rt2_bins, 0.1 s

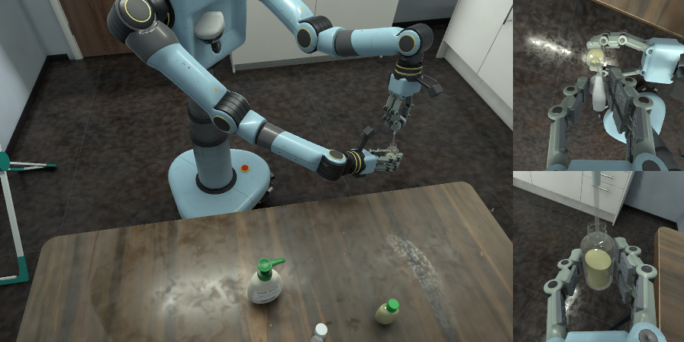R 710 62 787, 47 83 -28, 88 -42 23, 36. L 689 74 897, 15 -17 -97, -47 -88 8, 22. Camera 835 -767 1571, -40 52 -75, 81 59 -2

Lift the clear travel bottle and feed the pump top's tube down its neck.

0 128 128 128 128 128 128 255 129 127 118 128 128 128 255
